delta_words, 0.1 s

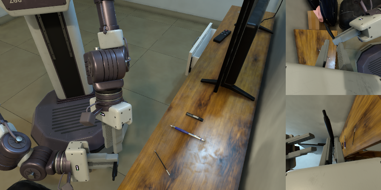R -64 535 283, 100 0 4, 1 94 -34, 8. L -78 485 287, 2 91 -40, -73 29 62, 26. Camera 664, 0 70 71, 100 0 0

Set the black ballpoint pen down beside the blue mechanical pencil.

R right 0 tipaway 0 close 8 L right 1 down 4 near 7 tipaway 1 ccw 16 tipleft 7
